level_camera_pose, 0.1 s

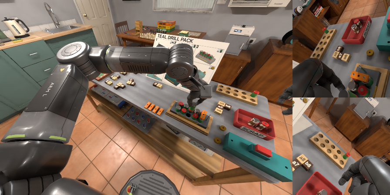R 441 267 197, 0 100 0, 47 0 88, 21, tips 15 22 124, 15 72 126, 6 44 74, -10 40 66, -21 39 59. L 189 326 263, 0 100 0, -97 0 -25, 8, tips 15 -31 124, 15 -63 125, 7 -46 63, -10 -42 56, -22 -42 51. Base. Head 18 40. Camera 417, -3 73 68, 100 4 0
R610567299500600500547500588021t500500500i500500500m500500500r500500500l500500500 L547581316500600500403500475008t500500500i500500500m500500500r500500500l500500500 B500500500 E500500

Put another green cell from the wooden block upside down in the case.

R610567299500600500547500588022l500501499 L547583316500600500403500475000t502483494i503515494m500501501
